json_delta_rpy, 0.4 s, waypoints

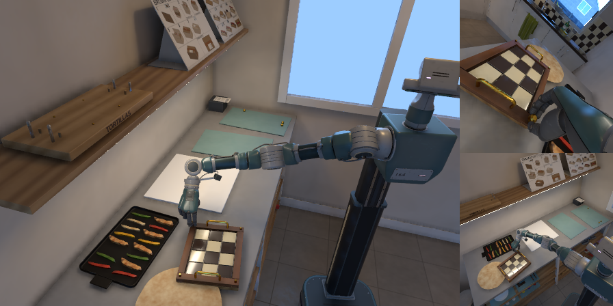R 120 -774 58, 0 1 -100, 100 -5 0, 12, tips 15 31 125, 24 59 125, 6 58 125, -10 43 56, -22 41 51. Base. Camera 1088 -605 1009, -84 -3 -53, -6 100 3

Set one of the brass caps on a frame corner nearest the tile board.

{"arm": {"position": {"x": 0.5, "y": 0.1, "z": 0.8}, "grip": 0.19, "thumb": {"thumb_x": -0.1, "thumb_y": -2.8, "thumb_z": 0.2}, "index": {"index_x": 0.2, "index_y": 3.2, "index_z": 0.2}, "middle": {"middle_x": 0.0, "middle_y": 3.5, "middle_z": 0.3}, "ring": {"ring_x": -0.2, "ring_y": 0.3, "ring_z": -0.2}, "little": {"little_x": 0.4, "little_y": 0.0, "little_z": 0.0}}, "base": {"forward": 0.1, "left": 0.0, "turn_left": 0.0}}
